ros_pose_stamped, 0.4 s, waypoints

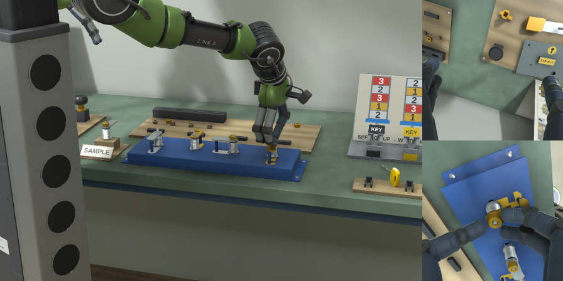R 333 -281 53, -3 0 -100, -98 -18 3, 14, tips 0 -15 127, 12 18 131, -12 15 130. L 243 297 216, 8 -12 -99, -57 81 -15, 126, tips 0 75 145, 12 -74 147, -12 -74 147. Base. Camera -737 -1037 552, 70 62 -35, 65 -76 -1
right_pose: {position: {x: 0.3331, y: -0.2810, z: 0.0535}, orientation: {x: 0.768, y: -0.640, z: -0.012, w: 0.010}}
right_gripper: {position: 0.0144}
right_thumb: {thumb_x: 0.0000, thumb_y: -0.0150, thumb_z: 0.1274}
right_index: {index_x: 0.0115, index_y: 0.0175, index_z: 0.1314}
right_middle: {middle_x: -0.0115, middle_y: 0.0154, middle_z: 0.1303}
left_pose: {position: {x: 0.2432, y: 0.2965, z: 0.2156}, orientation: {x: -0.299, y: 0.952, z: -0.070, w: 0.022}}
left_gripper: {position: 0.1261}
left_thumb: {thumb_x: 0.0000, thumb_y: 0.0752, thumb_z: 0.1454}
left_index: {index_x: 0.0115, index_y: -0.0741, index_z: 0.1465}
left_middle: {middle_x: -0.0115, middle_y: -0.0741, middle_z: 0.1465}
base: {forward: 0.0000, left: 0.0000, turn_left: 0.000}

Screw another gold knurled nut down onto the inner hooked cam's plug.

right_pose: {position: {x: 0.3346, y: -0.2797, z: 0.0695}, orientation: {x: 0.769, y: -0.640, z: -0.011, w: 0.010}}
right_gripper: {position: 0.0188}
right_thumb: {thumb_x: 0.0000, thumb_y: -0.0179, thumb_z: 0.1293}
right_index: {index_x: 0.0115, index_y: 0.0171, index_z: 0.1308}
right_middle: {middle_x: -0.0115, middle_y: 0.0171, middle_z: 0.1303}
left_pose: {position: {x: 0.2438, y: 0.2964, z: 0.2156}, orientation: {x: -0.299, y: 0.952, z: -0.070, w: 0.021}}
base: {forward: 0.0002, left: -0.0001, turn_left: 0.000}
